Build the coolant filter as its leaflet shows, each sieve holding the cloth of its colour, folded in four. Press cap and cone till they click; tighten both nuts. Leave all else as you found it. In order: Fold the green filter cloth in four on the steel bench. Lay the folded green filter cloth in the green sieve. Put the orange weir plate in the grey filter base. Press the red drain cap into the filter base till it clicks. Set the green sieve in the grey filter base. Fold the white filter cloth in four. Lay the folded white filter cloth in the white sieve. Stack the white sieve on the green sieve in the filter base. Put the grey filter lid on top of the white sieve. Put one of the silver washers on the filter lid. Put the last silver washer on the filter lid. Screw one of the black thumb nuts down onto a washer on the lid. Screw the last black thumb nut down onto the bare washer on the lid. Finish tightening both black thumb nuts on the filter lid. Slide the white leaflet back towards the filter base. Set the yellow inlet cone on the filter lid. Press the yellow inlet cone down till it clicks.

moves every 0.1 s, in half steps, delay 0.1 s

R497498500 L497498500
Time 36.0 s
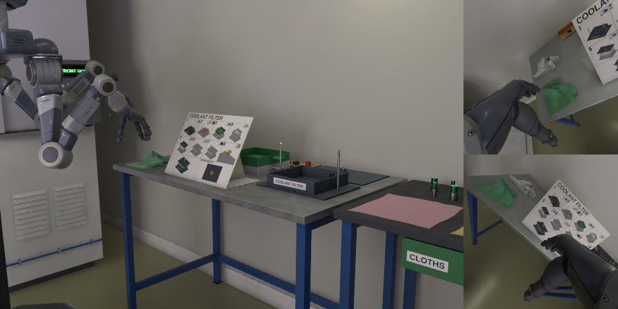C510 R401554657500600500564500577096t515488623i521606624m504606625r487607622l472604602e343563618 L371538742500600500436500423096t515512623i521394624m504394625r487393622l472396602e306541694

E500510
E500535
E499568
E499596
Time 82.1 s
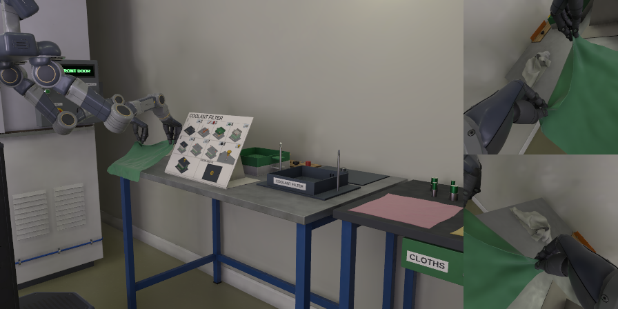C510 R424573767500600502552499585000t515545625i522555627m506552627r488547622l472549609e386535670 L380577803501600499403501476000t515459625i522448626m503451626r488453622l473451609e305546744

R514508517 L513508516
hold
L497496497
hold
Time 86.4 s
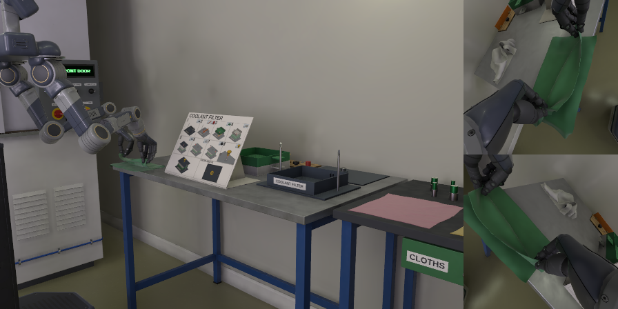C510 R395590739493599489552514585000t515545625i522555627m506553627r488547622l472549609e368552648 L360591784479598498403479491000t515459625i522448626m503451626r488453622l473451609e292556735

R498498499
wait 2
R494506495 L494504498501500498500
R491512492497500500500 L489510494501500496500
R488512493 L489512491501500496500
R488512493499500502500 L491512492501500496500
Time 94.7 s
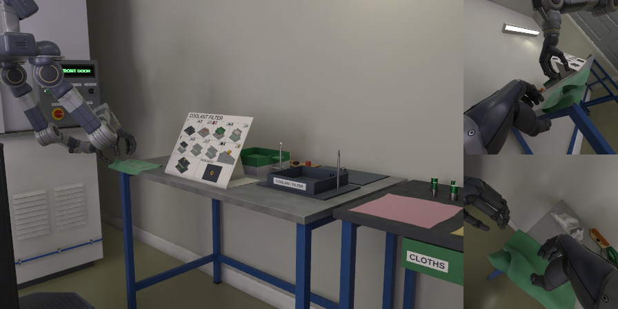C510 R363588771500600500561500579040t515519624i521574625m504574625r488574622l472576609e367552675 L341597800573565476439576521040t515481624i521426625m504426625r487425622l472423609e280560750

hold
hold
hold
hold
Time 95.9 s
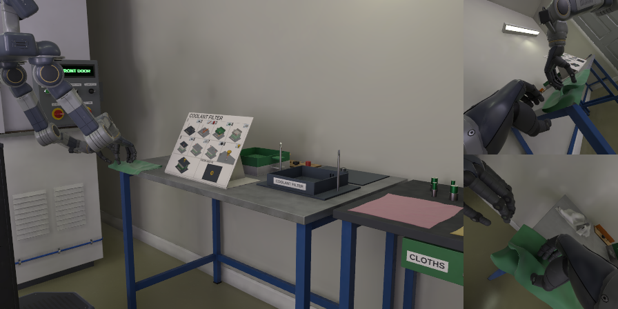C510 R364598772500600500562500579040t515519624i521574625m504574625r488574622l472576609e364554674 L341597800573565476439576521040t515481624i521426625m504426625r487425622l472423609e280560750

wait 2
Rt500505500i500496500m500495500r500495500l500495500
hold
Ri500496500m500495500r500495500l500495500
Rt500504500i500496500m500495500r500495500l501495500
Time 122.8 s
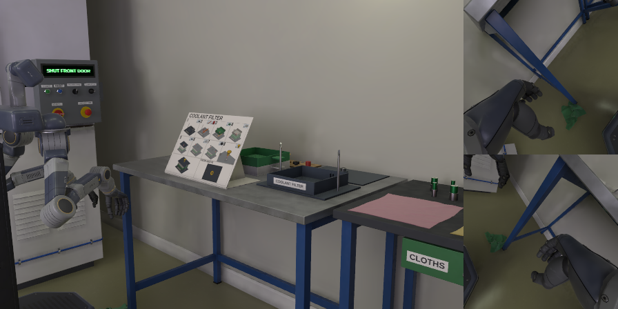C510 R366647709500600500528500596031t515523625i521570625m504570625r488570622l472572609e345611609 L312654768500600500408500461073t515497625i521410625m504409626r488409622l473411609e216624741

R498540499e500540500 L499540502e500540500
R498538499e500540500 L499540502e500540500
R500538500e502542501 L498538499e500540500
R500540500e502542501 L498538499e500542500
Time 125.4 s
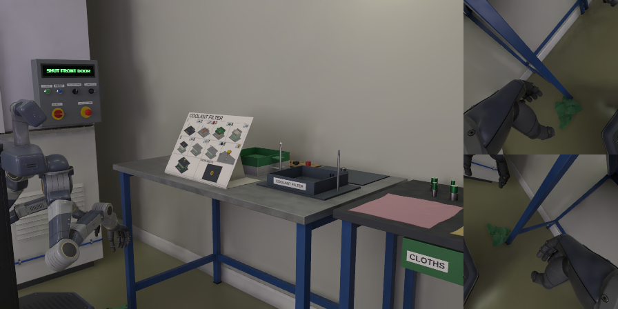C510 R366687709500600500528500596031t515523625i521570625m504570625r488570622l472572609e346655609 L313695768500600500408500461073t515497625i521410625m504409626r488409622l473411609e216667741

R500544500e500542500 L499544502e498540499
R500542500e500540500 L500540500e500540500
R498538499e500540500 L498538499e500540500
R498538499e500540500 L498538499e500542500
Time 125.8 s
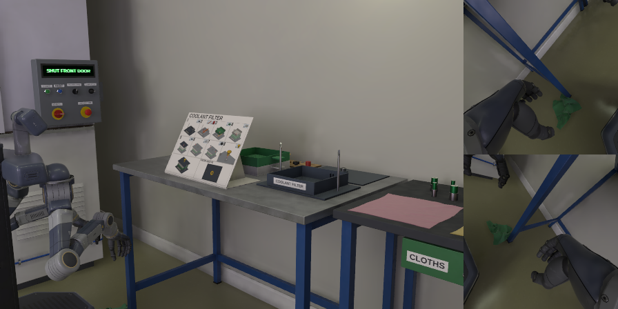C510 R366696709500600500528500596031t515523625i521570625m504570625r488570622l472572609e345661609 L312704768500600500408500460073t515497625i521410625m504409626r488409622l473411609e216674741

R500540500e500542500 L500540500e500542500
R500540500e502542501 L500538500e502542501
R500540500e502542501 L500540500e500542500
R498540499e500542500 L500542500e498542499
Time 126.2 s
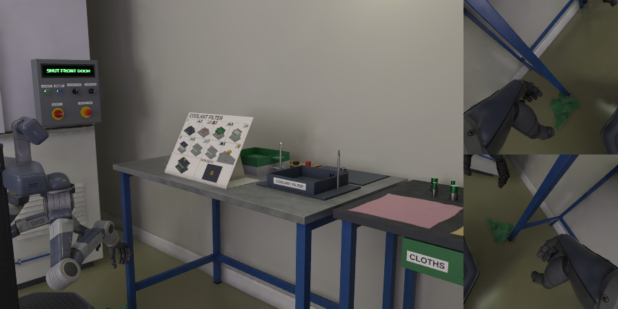C510 R366705709500600500528500596031t515523625i521570625m504569625r488570622l472572609e346671609 L312712768500600500408500460073t515497625i521410625m504409626r488409622l473411609e216683741

R498542499e500542500 L500544500e498540499
R500540500e500542500 L498540499e500540500
R500540500e502542501 L498538499e500540500
R498540499e500542500 L500540500e500542500
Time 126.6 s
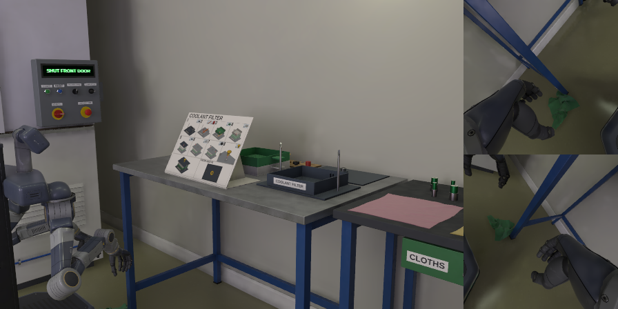C510 R366714709500600500528500596031t515523625i521570625m504570625r488570622l472572609e345680609 L312722768500600500408500461073t515497625i521410625m504409626r488409622l473411609e215692741

R498538499e500542500 L500540500e500542500
R500540500e502542501 L500540500e500542500
R500542500e502542501 L500540500e500542500
R500542500e500542500 L500542500e500542500
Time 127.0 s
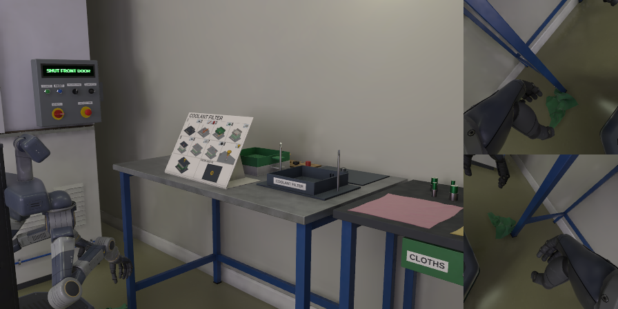C510 R366723709500600500528500596031t515523625i521570625m504570625r488570622l472572609e346689609 L312731768500600500408500460073t515497625i521410625m504409626r488409622l473411609e216702741

R498540499e500542500 L498540499e498540499
R498538499e500542500 L498540499e498540499
R500534500e502542501 L500536500e501542498
R500528500e505542504 L500528500e506544499
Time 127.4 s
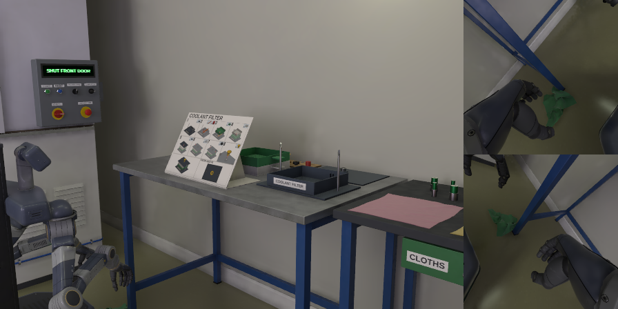C510 R366732708500600500528500596031t515523625i521570625m504570625r488570622l472572609e345698609 L312740768500600500408500461073t515497625i521410625m504409626r488409622l473411609e216711741

R497518500e503530503 L500518500e504532501
R498510499e502514501 Le500512500
R500502500e500502500
hold
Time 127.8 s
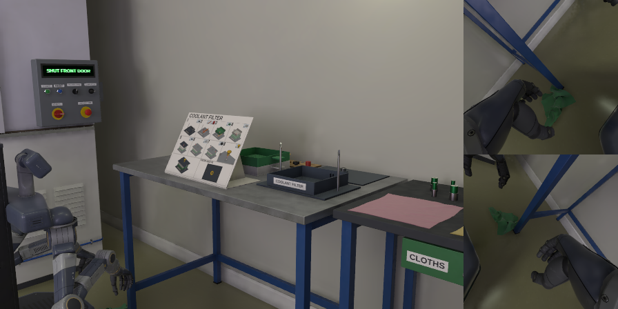C510 R366737709500600500528500596031t515523625i521570625m504569625r488570622l472572609e346705609 L312744768500600500408500460073t515497625i521410625m504409626r488409622l473411609e216717741

hold
L512528502500488500500i500502500m500501499r500502500l499500500
L525556505500476500500t500492499i500511500m500510499r500510500l499508500
L531566507500474500500t500490500i500512500m500512500r500512500l499508500
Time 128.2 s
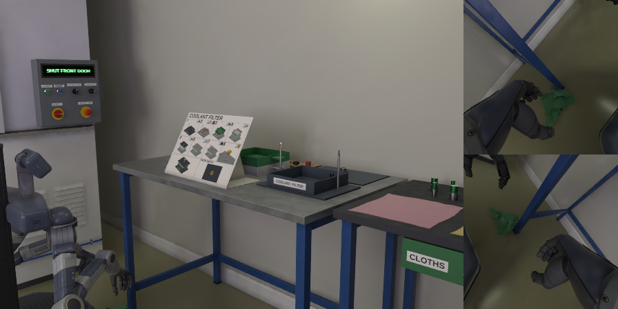C510 R366737709500600500528500596031t515523625i521570625m504569625r488570622l472572609e346705609 L314749768500600500411500455072t515497625i521411625m504410625r488410622l473412610e218718740

L532564505501474498500t500490500i500505500m500511500r500510500l500506499
L532562505501474498500t500496500i500504500m500505500
L531562507500474500500t500497500m500502500
L531564507500472500500t500502500i500501500
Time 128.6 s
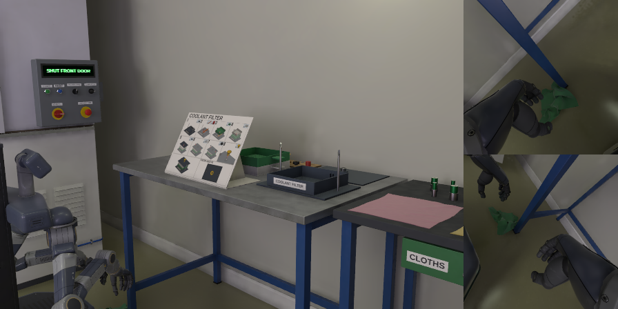C510 R366737709500600500528500596031t515523625i521570625m504569625r488570622l472572609e346705609 L321763770500600500422500438051t515487625i521420625m504422625r488421622l473420609e225722738

L532564505501472498500t501491499i500505500m500503500
L532562505501474498500t500498500i500501500m500501500
L529562506500474500500t500490499i500505500m500502500
L529562506500474500500t499502500i500498500m500499500
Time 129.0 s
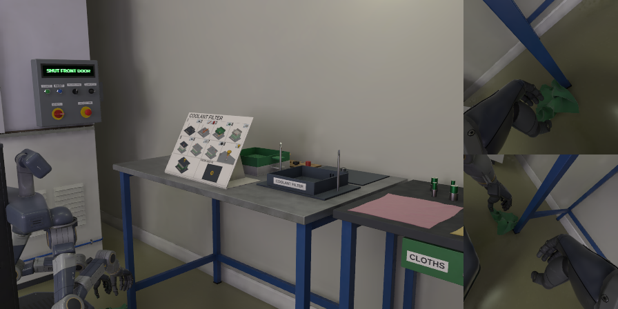C510 R366737709500600500528500596031t515523625i521570625m504570625r488570622l472572609e346705609 L328775771500600500434500425043t516482624i521424625m504423625r488421622l473420609e232724736

L529558506501476498500t500502500
L517534504501484498500
L504510501i500499500
hold
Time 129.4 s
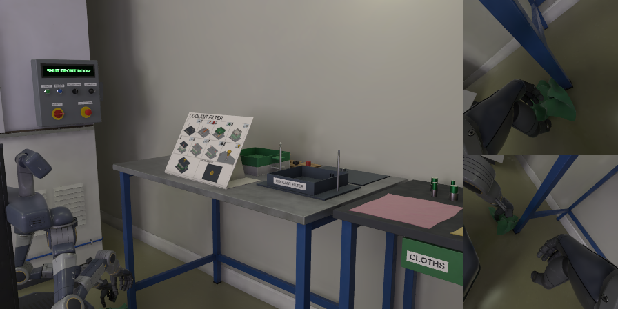C510 R366737709500600500528500596031t515523625i521570625m504570625r488570622l472572609e346705609 L333787772500600500448500415046t515483624i521422625m504423625r488421622l473420609e242726735

hold
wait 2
L502500501
hold
hold
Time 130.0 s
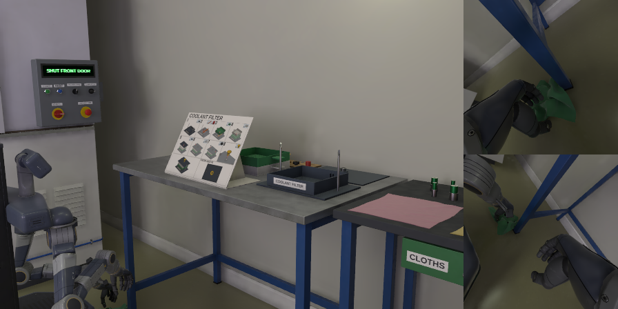C510 R366737709500600500528500596031t515523625i521570625m504570625r488570622l472572609e346705609 L333787772500600500448500415046t515484624i521422625m504423625r488421622l473420609e242726735

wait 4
Le503498490
hold
hold
Le503502490
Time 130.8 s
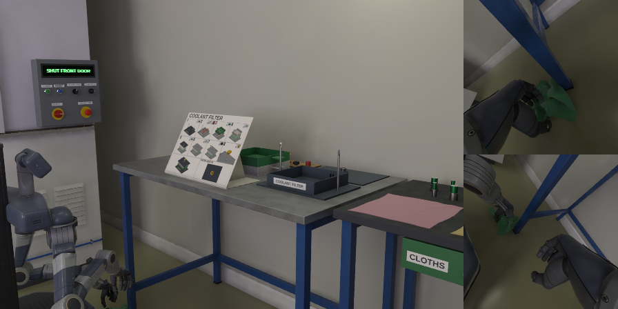C510 R366737709500600500528500596031t515523625i521570625m504570625r488570622l472572609e346704609 L333787773500600500448500414046t515484624i521422625m504423625r488421622l473420609e242726734

hold
hold
Le503500490
hold
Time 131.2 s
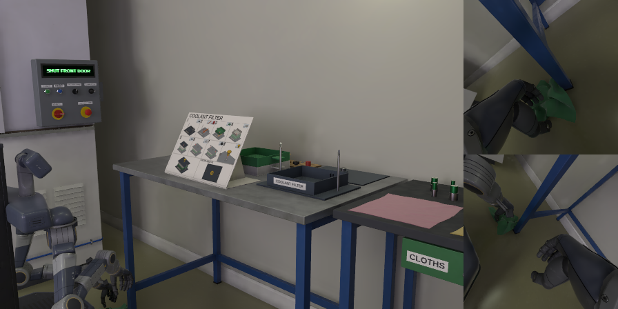C510 R366737709500600500528500596031t515523625i521570625m504570625r488570622l472572609e346704609 L333787772500600500448500415046t515484624i521422625m504423625r488421622l473420609e243726732

hold
Le503498490
hold
Le503500487
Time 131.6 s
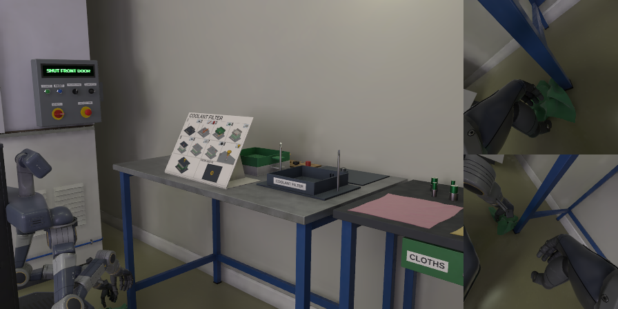C510 R366737709500600500528500596031t515523625i521570625m504570625r488570622l472572609e346704609 L333787772500600500448500415046t515484624i521422625m504423625r488421622l473420609e243726730

hold
Le504500485
hold
Le506498484
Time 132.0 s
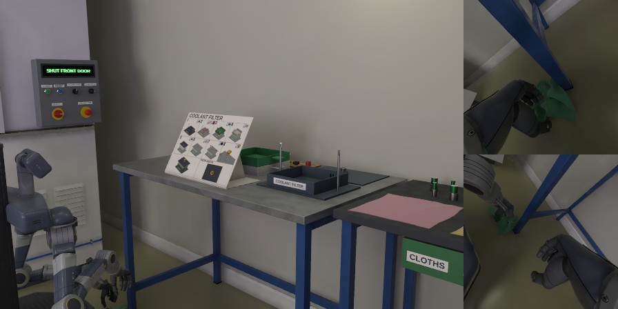C510 R366737709500600500528500596031t515523625i521570625m504570625r488570622l472572609e346704609 L333787772500600500448500415046t515484624i521422625m504423625r488421622l473420609e244726728

Le508498481
Le509498479
Le508498478
Le510496475
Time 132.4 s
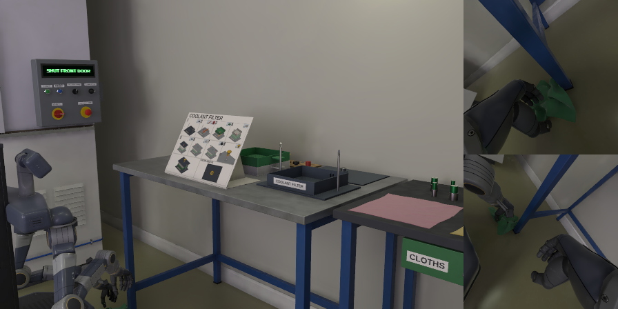C510 R366737709500600500528500596031t515523625i521570625m504570625r488570622l472572609e346704609 L333787772500600500448500415046t515484624i521422625m504423625r488421622l473420609e245726724

L501510498500494500500t500497500i500502500m500501500r500502500l500502500
L506528499500482500500t500491499i500505500m500502500
L507540501500474500500t500496500i500502500m500501500
L507544501500472500500t500502500
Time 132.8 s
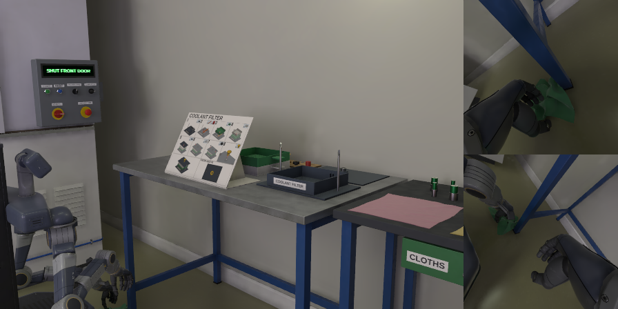C510 R366737709500600500528500596031t515523625i521570625m504570625r488570622l472572609e346704609 L334790772500600500453500412042t515481624i521424625m504423625r488423622l473421609e247726725

L506546499500472500500i500498500
L503546503500470500500
L506542502498470499500
L509542502498472499500
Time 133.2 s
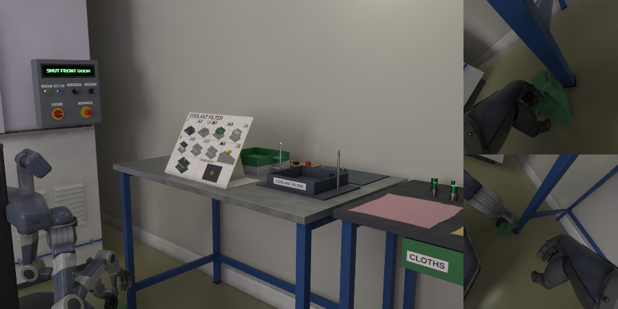C510 R366737709500600500528500596031t515523625i521570625m504569625r488570622l472572609e346704609 L335801772500600500474500404043t515482624i521424625m504424625r488423622l473421609e252726747

L507538501500478500500
L504528501e536490525
L500518500e517494517
hold
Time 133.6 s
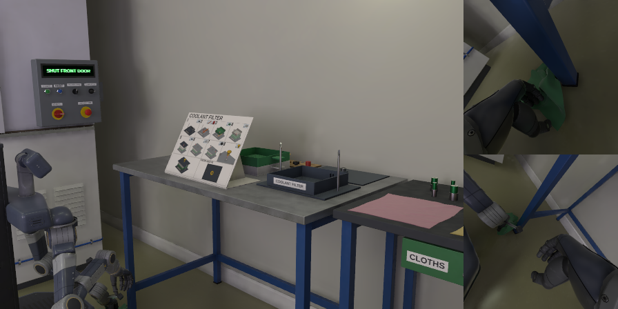C510 R366737709500600500528500596031t515523625i521570625m504570625r488570622l472572609e346704609 L336809773500600501489501401044t515483624i521424625m504424625r488423622l473421609e264723756

hold
hold
hold
hold
Le507496511
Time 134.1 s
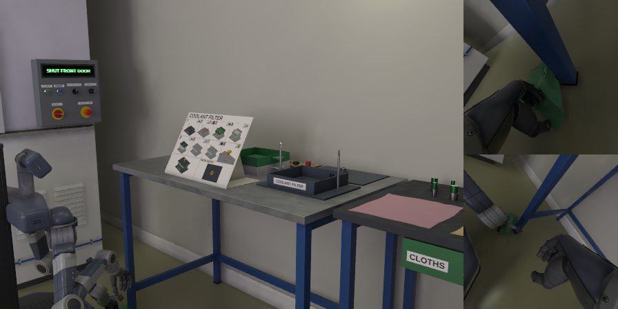C510 R366737709500600500528500596031t515523625i521570625m504569625r488570622l472572609e346704609 L336810773500600500489500401044t515483624i521424625m504424625r488423622l473421609e264723756

Le511490522
L502498501e512488526
Le514488527
L500500500e514488527
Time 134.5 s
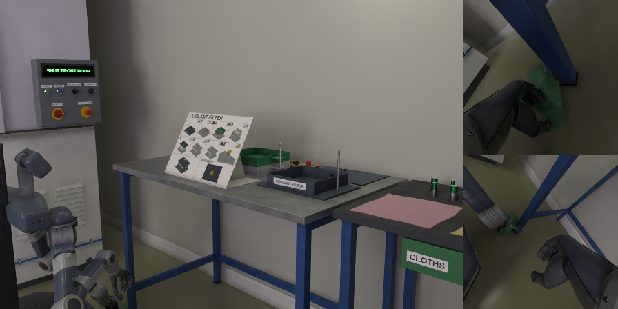C510 R366737709500600500528500596031t515523625i521570625m504570625r488570622l472572609e346704609 L337810773500600500489500401044t515483624i521424625m504424625r488423622l473421609e266721762

L499502502e510492516
L500506500500502500500e505496507
L501510498498504499500
L500510497498504499500
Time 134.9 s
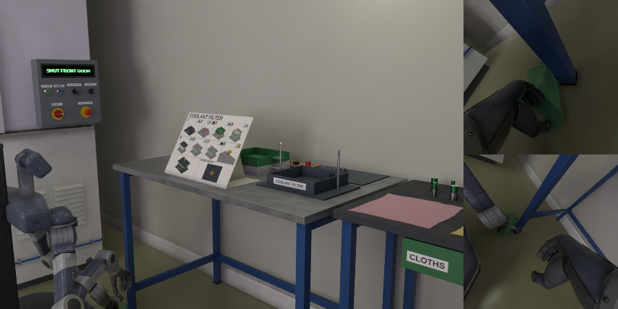C510 R366737709500600500528500596031t515523625i521570625m504570625r488570622l472572609e346704609 L337811773500600500487500401044t515483624i521424625m504424625r488423622l473421609e268720764

L498510499500504500500
L500510500500506500500e509494505
L501508498500506500500e512492510
L500508497500504500500e511494509
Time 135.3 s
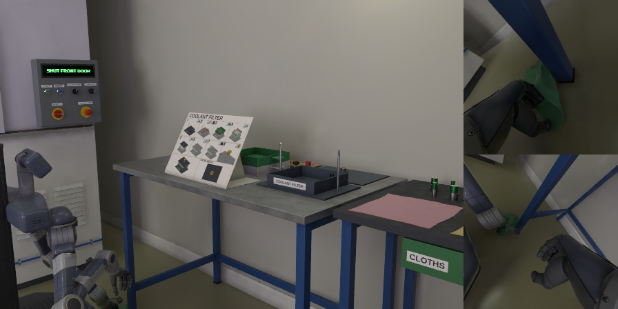C510 R366737709500600500528500596031t515523625i521570625m504569625r488570622l472572609e346704609 L337813773500600500484500401044t515483624i521424625m504424625r488423622l473421609e268720764

L500506497
hold
hold
Lt500495500i501504500m500505500r500505500l500505500
hold
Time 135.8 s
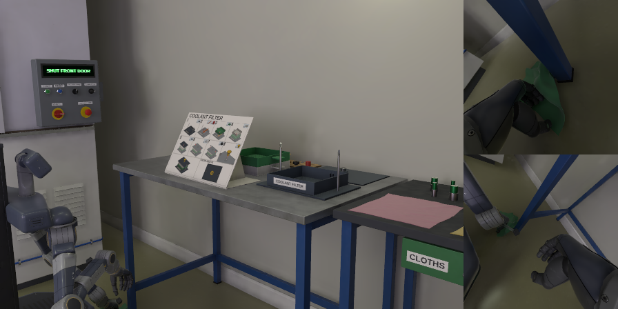C510 R366737709500600500528500596031t515523625i521570625m504570625r488570622l472572609e346704609 L337813772500600501483501402044t515483624i520424625m504424625r488423622l473422609e270719765

Lm500505500r500505500l500505500
L500504497t500496500i500504500m500505500r500505500l500505500
Li500504500m500505500r500505500l500505500
Lt500496500i500504500m500505500r500505500l500505500
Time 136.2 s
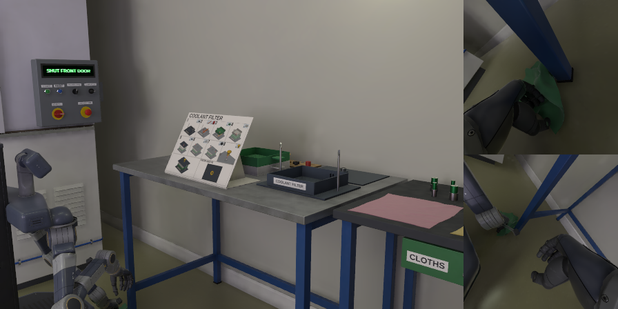C510 R366737709500600500528500596031t515523625i521570625m504570625r488570622l472572609e346704609 L337814772500600500483500402034t515478624i521428625m504430625r488430622l472428609e270719765

Lt500496500i500504500m500505500r500505500l500505500
Lt500495500i500504500m500505500r500505500l500505500
Li500504500m500505500r500505500l500505500
Lt501494500i500504500m500505500r500505500l500505500
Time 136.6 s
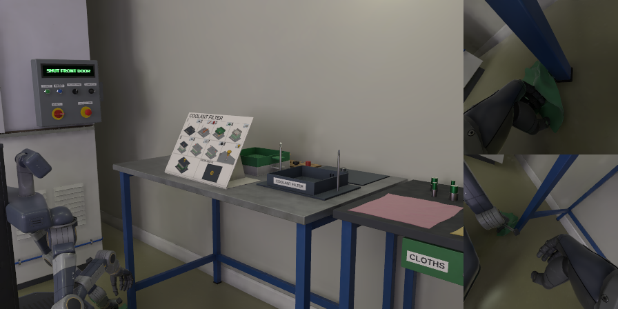C510 R366737709500600500528500596031t515523625i521570625m504570625r488570622l472572609e346704609 L337814772500600500482500402026t514476625i521433625m504437625r488437622l472435609e270719765

Lt501494500i500504500m500505500r500505500l500505500
Lt501493500i500504500m500505500r500505500l500505500
Lt501497499i500504500m500505500r500505500l500505500
Li500504500m500505500r500505500l500505500
